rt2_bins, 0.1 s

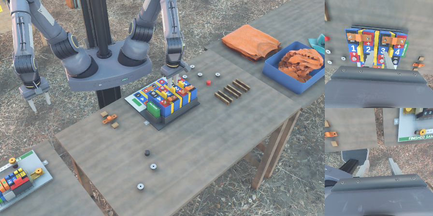R 370 -365 216, 1 0 -100, 34 -94 0, 57. L 409 243 181, 0 0 -100, 34 -94 0, 27. Base. Camera 1472 -209 1213, -65 24 -72, 35 94 0

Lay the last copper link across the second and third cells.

0 128 128 128 128 128 128 123 126 108 125 128 128 128 193 128 128 128
